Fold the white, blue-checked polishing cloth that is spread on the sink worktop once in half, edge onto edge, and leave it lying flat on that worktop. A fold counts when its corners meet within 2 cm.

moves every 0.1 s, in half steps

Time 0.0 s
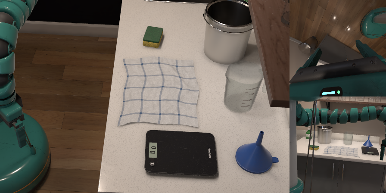C544 R411756482500600500432500573110e412687537

R499498504
R503498504500502500500
R509498507500506500493
R517498510500514500500
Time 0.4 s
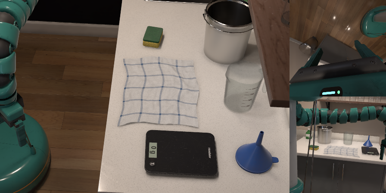C544 R412756483500600500435500576103e413687538

R526498515500520500493
R536496521500526500500
R541496523498532500493
R545496524498536500500
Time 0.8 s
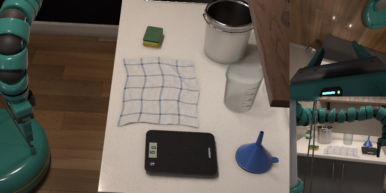C544 R420756486500600500452500588089e418686542

R549498526500538500493
R549496526502538500500
R549496526500536500493
R549494526500536500500
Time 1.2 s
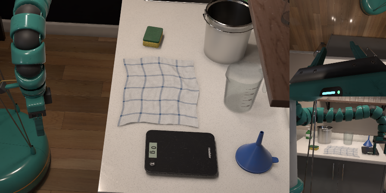C544 R431756492500600500478500597075e425686546

R549494528500538500493
R549494526500538500500
R547496526500538500492
R547496526500538500500
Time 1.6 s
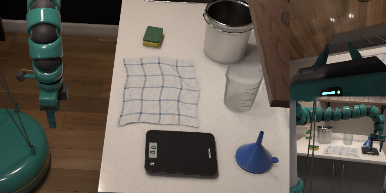C544 R441755497500600500506500600060e431685551

R549494526500538500493
R549494526500536500500
R549496526500536500493
R547498524500538500500
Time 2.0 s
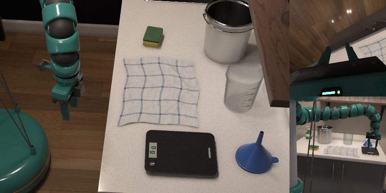C544 R451754502500600500530500595046e438684556

R549498524500538498493
R547498526500538498500
R547500526500538500495
R549502526500536500500
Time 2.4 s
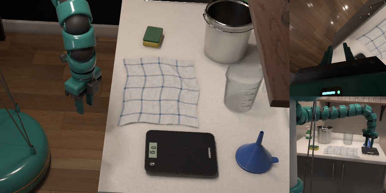C544 R462754507500600500556500583034e444684559

R549504526500536500496
R547506526500538500500
R547506526500538498500
R549508526500538498500
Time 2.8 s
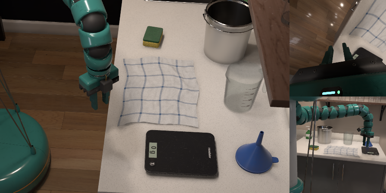C544 R474756513500600500578500562030e450684563

R547510526500538500500
R547512526500536500500
R547514524500536500497
R540512521500534498497
